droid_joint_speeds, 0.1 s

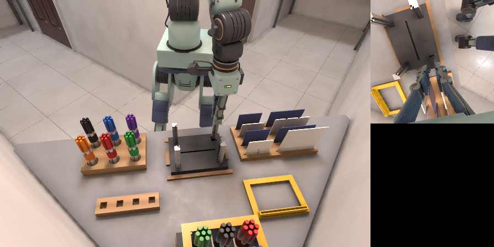R joints -5 19 20 122 -10 41 -72, 394 154 141, 0 0 -100, -97 -25 0, 15. Torso joints 362. Base. Camera 887 119 625, -68 -9 -73, -13 99 0

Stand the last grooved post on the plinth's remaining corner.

[-0.01, 0.06, -0.02, -0.01, -0.03, -0.04, 0.02, 1.00, 0.000, 0.000, 0.000, 0.00]
